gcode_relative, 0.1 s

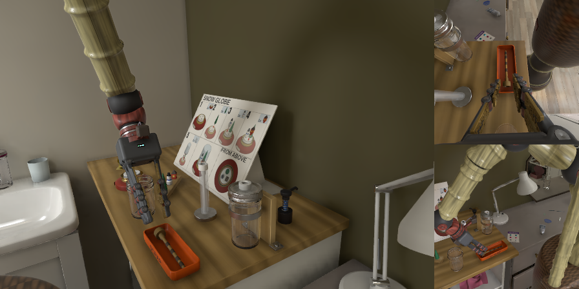R 329 343 67, 5 -56 -83, -99 -11 1, 30. Camera 213 -225 382, 42 87 -28, 90 -44 -3

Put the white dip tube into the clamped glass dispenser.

G91 G1 X0.8 Y0.6 Z16.7 A1.9 B0.9 C1.1 S41.5
